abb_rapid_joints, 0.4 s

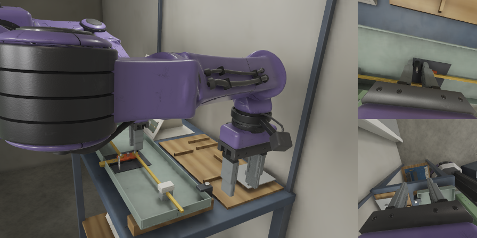R joints 145 83 30 108 63 101 81, 440 -434 173, 0 0 -100, -100 0 0, 51. L joints 91 21 71 107 -71 -85 -68, 397 8 67, 0 1 -100, 0 -100 -1, 26. Torso joints 824. Base. Camera 92 -778 483, 47 80 -36, 87 -49 5
T_ROB_R: MoveAbsJ [145.4,82.6,30.0,108.4,63.3,100.5,81.2], vmax, fine, tool0;
T_ROB_R: g_MoveTo 50.6;
T_ROB_L: MoveAbsJ [90.7,20.6,70.8,107.2,-70.7,-85.5,-67.7], vmax, fine, tool0;
T_ROB_L: g_MoveTo 25.9;
Set_torso [824.0];
Set_base [0.0,0.0,0.0];

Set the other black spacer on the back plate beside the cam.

T_ROB_L: MoveAbsJ [95.2,22.0,72.7,109.6,-65.0,-88.2,-67.0], vmax, fine, tool0;
